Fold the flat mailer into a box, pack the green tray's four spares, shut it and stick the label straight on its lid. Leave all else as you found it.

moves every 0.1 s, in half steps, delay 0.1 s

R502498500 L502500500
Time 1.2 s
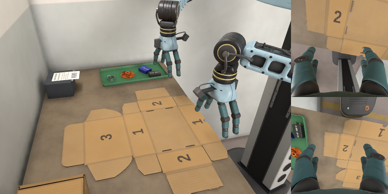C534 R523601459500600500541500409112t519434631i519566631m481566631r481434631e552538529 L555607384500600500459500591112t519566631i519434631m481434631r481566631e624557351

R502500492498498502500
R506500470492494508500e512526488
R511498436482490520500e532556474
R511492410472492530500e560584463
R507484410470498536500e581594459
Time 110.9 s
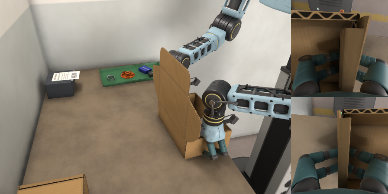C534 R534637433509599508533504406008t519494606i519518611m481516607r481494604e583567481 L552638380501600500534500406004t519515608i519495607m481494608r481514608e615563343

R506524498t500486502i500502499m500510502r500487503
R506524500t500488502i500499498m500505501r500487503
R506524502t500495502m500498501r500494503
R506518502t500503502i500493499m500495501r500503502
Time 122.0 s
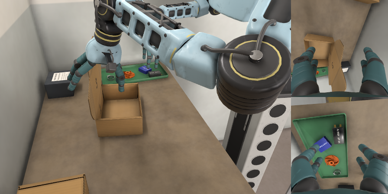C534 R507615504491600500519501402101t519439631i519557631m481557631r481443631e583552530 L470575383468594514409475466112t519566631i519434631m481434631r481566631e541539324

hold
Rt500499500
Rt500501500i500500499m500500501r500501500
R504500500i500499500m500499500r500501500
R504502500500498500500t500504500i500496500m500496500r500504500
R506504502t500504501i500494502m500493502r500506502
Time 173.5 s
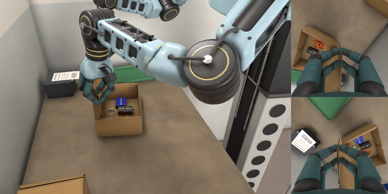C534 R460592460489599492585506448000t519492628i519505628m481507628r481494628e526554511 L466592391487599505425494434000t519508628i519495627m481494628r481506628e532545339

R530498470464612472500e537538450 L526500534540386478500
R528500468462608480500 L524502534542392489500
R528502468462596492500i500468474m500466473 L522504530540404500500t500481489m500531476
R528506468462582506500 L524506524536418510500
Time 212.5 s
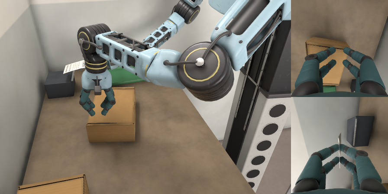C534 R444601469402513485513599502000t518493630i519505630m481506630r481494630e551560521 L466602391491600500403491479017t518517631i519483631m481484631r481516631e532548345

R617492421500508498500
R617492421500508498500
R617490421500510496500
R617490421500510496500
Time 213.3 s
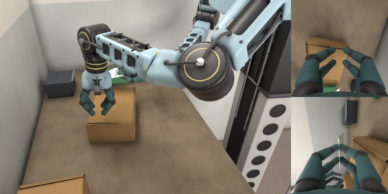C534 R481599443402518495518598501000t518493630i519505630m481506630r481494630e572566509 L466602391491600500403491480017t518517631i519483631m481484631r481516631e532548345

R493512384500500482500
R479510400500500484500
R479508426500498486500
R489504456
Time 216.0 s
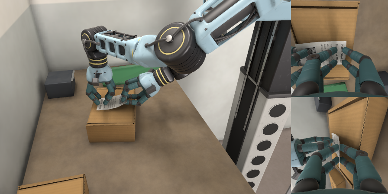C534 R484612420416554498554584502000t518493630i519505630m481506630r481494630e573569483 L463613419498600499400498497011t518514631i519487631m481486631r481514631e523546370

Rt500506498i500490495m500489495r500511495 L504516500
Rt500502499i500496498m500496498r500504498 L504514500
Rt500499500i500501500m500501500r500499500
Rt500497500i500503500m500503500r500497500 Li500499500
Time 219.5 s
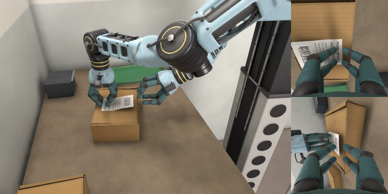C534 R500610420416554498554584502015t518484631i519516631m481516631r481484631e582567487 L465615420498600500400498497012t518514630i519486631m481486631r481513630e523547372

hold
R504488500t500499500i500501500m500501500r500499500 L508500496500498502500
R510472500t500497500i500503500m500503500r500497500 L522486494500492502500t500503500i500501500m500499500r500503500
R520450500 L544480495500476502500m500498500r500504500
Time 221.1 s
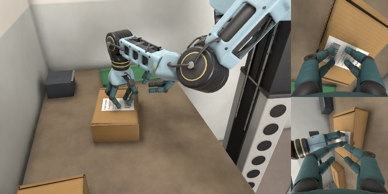C534 R505597420416555498555584502023t518480631i519519631m481520631r481480631e587566488 L481615419497600499412497453023t518520631i519481631m481481631r481520631e534557364

L495418448502500502500
L491420416
L487434390500500504500t500501500
L486448376500500504500
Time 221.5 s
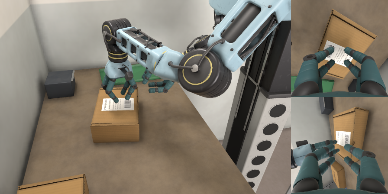C534 R505597420416555498555584502023t518480631i519519631m481520631r481480631e587566488 L480603411496600500412496453023t518519631i519480631m481480631r481519631e534556357

L486458374498500504500
L487466394498500504500
L491474418
L495482452
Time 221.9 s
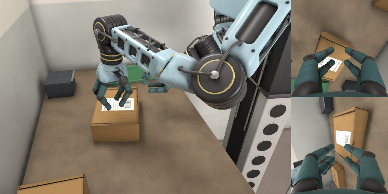C534 R505597420416555498555584502023t518480631i519519631m481520631r481480631e587566488 L477596391493600500412494453024t518520631i519480631m481480631r481519631e538552343

hold
L500496494
hold
hold
hold
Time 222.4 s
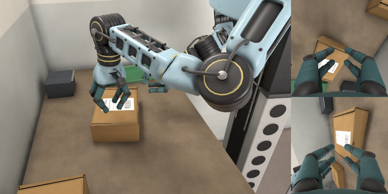C534 R505597420416555498555584502023t518480631i519519631m481520631r481480631e587566488 L476595386493600499412494453024t518520631i519480631m481480631r481519631e539551339

hold
R506498502
hold
hold
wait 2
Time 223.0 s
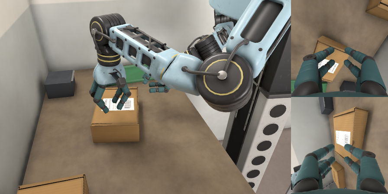C534 R506597420416555498555584502023t518480631i519519631m481520631r481480631e588565489 L476595387493600499412494453024t518520631i519480631m481480631r481519631e539551339

hold
hold
hold
hold
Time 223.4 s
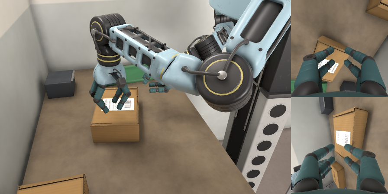C534 R506597420416555498555584502023t518480631i519519631m481520631r481480631e588565489 L476595387493600499412494453024t518520631i519480631m481480631r481519631e539551339

hold
hold
hold
hold
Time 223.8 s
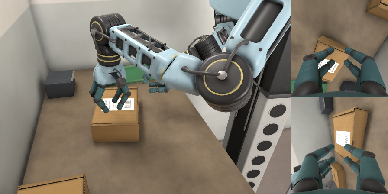C534 R506597420416555498555584502023t518480631i519519631m481520631r481480631e588565489 L476595387493600499412494453024t518520631i519480631m481480631r481519631e539551339

done
